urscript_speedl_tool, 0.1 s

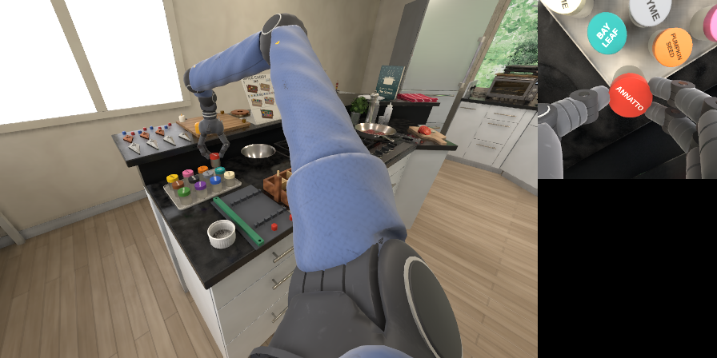R -265 431 938, -1 100 1, -100 -1 -2, 38, tips 0 -30 176, 15 31 178, -15 31 178. Base. Head -59 31. Camera 543, 0 52 85, 100 0 0

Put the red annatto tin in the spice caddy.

speedl(in_tool([0.074, -0.139, -0.161, -0.01, -0.01, -0.44]), a=5)
rq_move(217)
set_thumb([0.000, -0.011, 0.001])
set_index([0.000, 0.010, 0.001])
set_middle([0.000, 0.010, 0.001])
set_base([0.000, 0.000, 0.00])
set_head([0.00, 0.00])
